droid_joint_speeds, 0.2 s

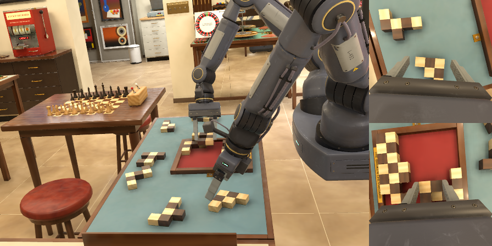R joints -10 48 -13 101 31 35 65, 473 -86 54, 0 46 -89, 100 -1 0, 54. L joints 48 33 31 131 59 -15 69, 408 263 58, 43 -16 -89, -34 -94 1, 97. Torso joints 539. Base. Camera 325 1136 550, 17 -93 -33, -99 -14 -10

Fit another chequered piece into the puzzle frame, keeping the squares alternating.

[0.01, 0.01, 0.01, 0.00, 0.00, -0.01, -0.01, 0.59, 0.00, 0.00, 0.00, 0.00, 0.00, 0.00, 0.00, 0.12, 0.000, 0.000, 0.000, 0.00]
